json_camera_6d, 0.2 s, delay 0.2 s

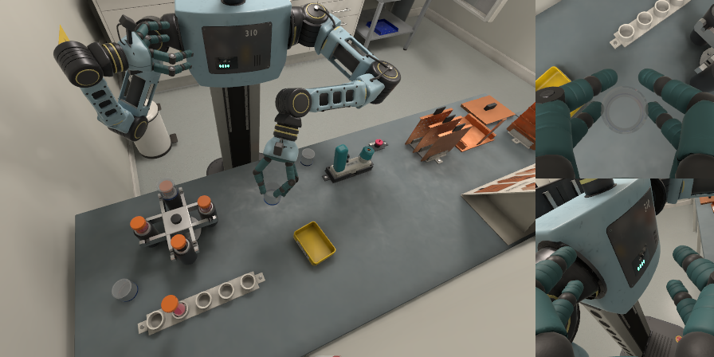R -234 -336 648, 71 -46 53, 61 78 -15, 85, tips 19 -51 131, 19 51 131, -19 51 131, -19 -51 131. L 11 30 653, -22 95 20, -96 -25 13, 17, tips 19 19 129, 19 -14 128, -19 -29 131, -19 29 131. Base. Camera 1541, 4 -57 -82
{"right": {"position": [-0.234, -0.336, 0.648], "rotation": [0.345, -0.436, -0.831, 0.613, 0.775, -0.152], "gripper": 0.085, "thumb": [0.019, -0.051, 0.131], "index": [0.019, 0.051, 0.131], "middle": [-0.019, 0.051, 0.131], "ring": [-0.019, -0.051, 0.131]}, "left": {"position": [0.011, 0.030, 0.653], "rotation": [-0.176, 0.167, -0.970, -0.959, -0.252, 0.130], "gripper": 0.017, "thumb": [0.019, 0.019, 0.129], "index": [0.019, -0.014, 0.128], "middle": [-0.019, -0.029, 0.131], "ring": [-0.019, 0.029, 0.131]}, "base": [0.000, 0.000, 0.000]}

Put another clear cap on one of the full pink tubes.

{"right": {"position": [-0.235, -0.336, 0.648], "rotation": [0.344, -0.435, -0.832, 0.613, 0.775, -0.153], "gripper": 0.085, "thumb": [0.019, -0.051, 0.131], "index": [0.019, 0.050, 0.131], "middle": [-0.019, 0.050, 0.131], "ring": [-0.019, -0.050, 0.131]}, "left": {"position": [-0.106, 0.023, 0.624], "rotation": [-0.258, 0.134, -0.957, -0.917, -0.346, 0.199], "gripper": 0.017, "thumb": [0.019, 0.019, 0.129], "index": [0.019, -0.013, 0.127], "middle": [-0.019, -0.013, 0.127], "ring": [-0.019, 0.013, 0.127]}, "base": [0.000, 0.000, 0.000]}
